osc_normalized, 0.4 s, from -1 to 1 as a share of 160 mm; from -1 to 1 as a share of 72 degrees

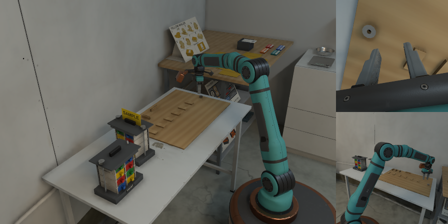R 560 -635 87, 0 0 -100, -24 97 0, 38. Base. Camera 350 1400 1045, 18 -86 -48, -98 -20 -2

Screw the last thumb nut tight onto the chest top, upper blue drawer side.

[-0.049, -0.185, -0.163, 0.005, 0.000, 0.062, 0.31, 0.000, 0.000, 0.000]
